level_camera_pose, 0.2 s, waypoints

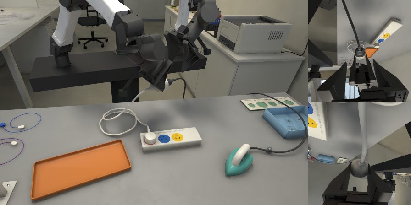R 28 358 620, 59 69 42, -57 -1 82, 45. L 98 294 669, -57 72 -39, 57 1 -82, 75. Camera 505, 2 57 82, 100 -4 0
R507590405559569542443499582045 L524573417443572461557501418075

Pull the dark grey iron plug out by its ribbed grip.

R507590405559569542443499582035 L524576416443572460558501419061
